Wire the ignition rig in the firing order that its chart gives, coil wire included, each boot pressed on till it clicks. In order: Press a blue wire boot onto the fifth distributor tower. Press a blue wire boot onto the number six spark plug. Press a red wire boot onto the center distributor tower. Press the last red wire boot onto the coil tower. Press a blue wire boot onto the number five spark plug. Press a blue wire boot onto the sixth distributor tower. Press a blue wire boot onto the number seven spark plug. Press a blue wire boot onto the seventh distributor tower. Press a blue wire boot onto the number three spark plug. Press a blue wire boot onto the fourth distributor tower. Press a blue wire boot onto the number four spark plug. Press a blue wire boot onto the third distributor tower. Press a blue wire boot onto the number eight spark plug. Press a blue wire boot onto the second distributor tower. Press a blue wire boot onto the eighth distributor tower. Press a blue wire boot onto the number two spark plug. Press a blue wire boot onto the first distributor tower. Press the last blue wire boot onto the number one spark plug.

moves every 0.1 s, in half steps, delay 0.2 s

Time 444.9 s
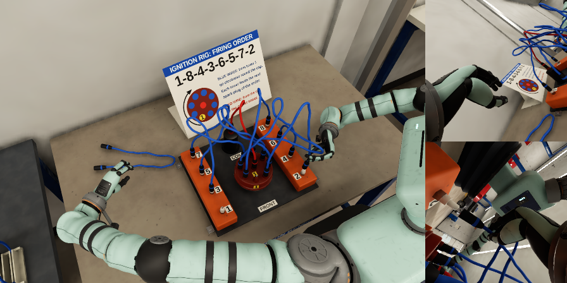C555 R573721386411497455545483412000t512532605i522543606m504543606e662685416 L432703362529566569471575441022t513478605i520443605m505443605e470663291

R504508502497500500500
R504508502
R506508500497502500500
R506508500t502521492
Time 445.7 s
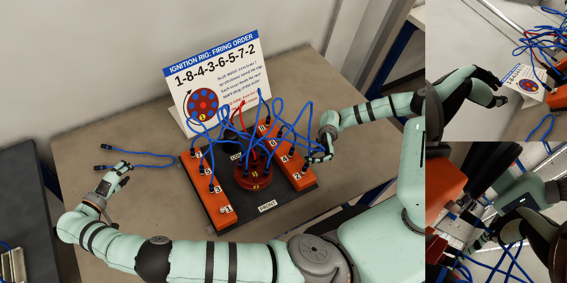C555 R574726387411496456544480413000t512532605i522543606m504543606e661688415 L432703362529566569471575441022t513478605i520443605m505443605e470663291

R504514499
R504514499
R503516500
R503516500
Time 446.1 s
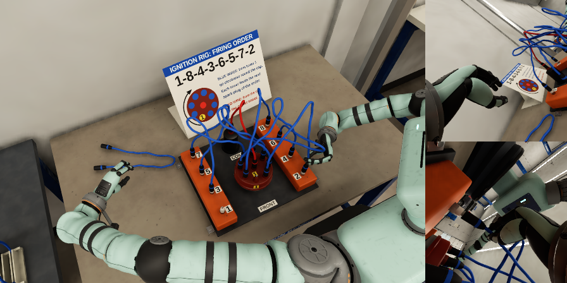C555 R574728387410496456544480413000t512532605i521543606m504543606e660690415 L432703362529566569471575441022t513478605i520443605m505443605e470663291

R504518499
R506520500
R506522500e492504499
R506524500e490508498
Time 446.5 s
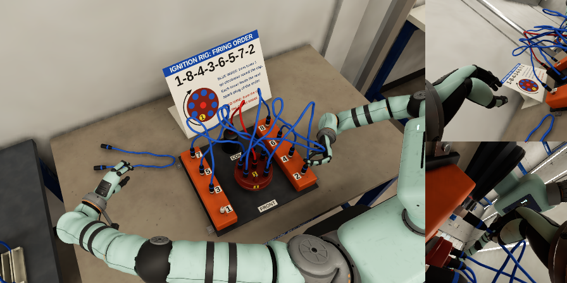C555 R574729387411496455544480413000t512532605i521543606m504543606e659691414 L432703362529566569471575441022t513478605i520443605m505443605e470663291

R506528500e492514496
R506528500
R504496502502500499500
hold
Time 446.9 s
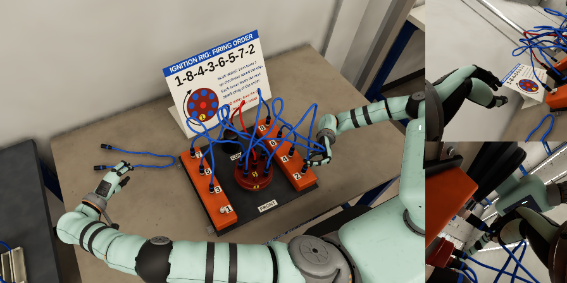C555 R574730387411495456544480413000t511532605i521543606m504543606e658691414 L432703362529566569471575441022t513478605i520443605m505443605e470663291

hold
hold
hold
hold
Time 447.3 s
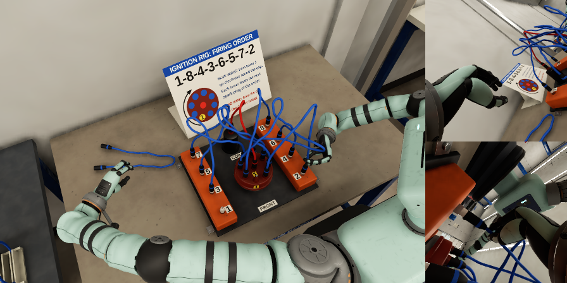C555 R573728387411496455544480413000t511532605i521543606m504543606e659690415 L432703362529566569471575441022t513478605i520443605m505443605e470663291

hold
R507504499502500499500t503519492i497491496m501490494
R509498498t503513496i498495498m501494497
R506500498t502500499i499505500m500505499
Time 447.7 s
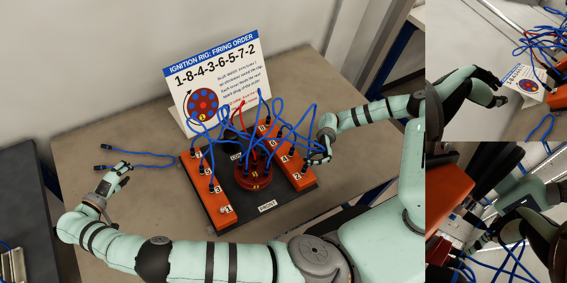C555 R574728387411496455544480413000t511532605i521543606m505543606e659690415 L432703362529566569471575441022t513478605i520443605m505443605e470663291

Rt501490500i499511500m499513499 L504496499
R506502498t502488499i500515500m499514498
Rt502488499i499512499m499512499
Rt501495500i500505500m500504500
